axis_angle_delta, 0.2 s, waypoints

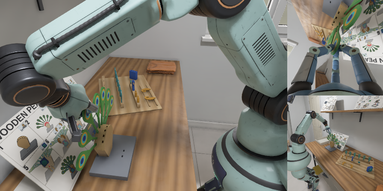R 513 72 285, 0 -66 -75, 100 -2 2, 0, tips 0 -10 146, 6 5 145, -4 5 145. Base. Camera 301 469 595, 9 -85 -52, -99 -11 2

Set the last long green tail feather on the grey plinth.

position: 0.0 -0.2 -0.5; gripper: 3.1; thumb: 0.0 2.6 -1.8; index: -2.8 -1.8 -2.6; middle: 2.8 -1.9 -2.8
base: 0.0 0.0 0.0
